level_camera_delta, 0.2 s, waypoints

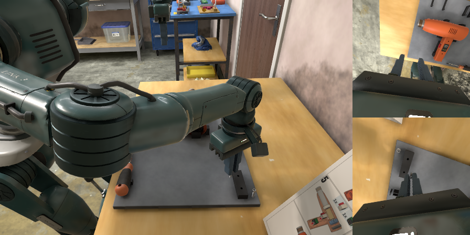R 120 437 401, 0 100 0, -86 0 -50, 8. L -51 243 835, 0 100 0, -1 0 -100, 36. Base. Camera 497, -2 57 82, 100 4 0

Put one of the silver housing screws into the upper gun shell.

R495480509500488500497 L500500500 B500500500
